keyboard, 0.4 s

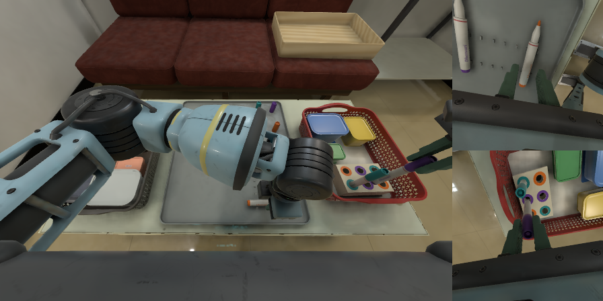R 403 282 133, 1 100 -1, -1 1 100, 18. L 114 412 88, 0 100 0, 1 0 -100, 30. Base. Head 0 60. Camera 468, 0 87 50, 100 0 0

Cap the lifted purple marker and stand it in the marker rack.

R> f3 x18 L> d2 f6
